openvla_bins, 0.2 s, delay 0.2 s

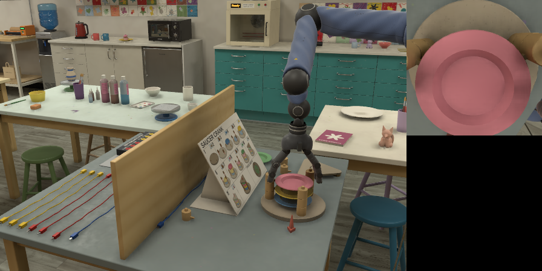R 339 154 1526, 2 94 34, 100 -2 0, 152, tips 0 -89 176, 15 87 178, -15 86 178. Base. Camera 786, -2 -94 -34

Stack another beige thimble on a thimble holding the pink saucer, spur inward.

128 112 122 128 128 128 255 128 129 128 128 128 128 128 128 128 128 128 128
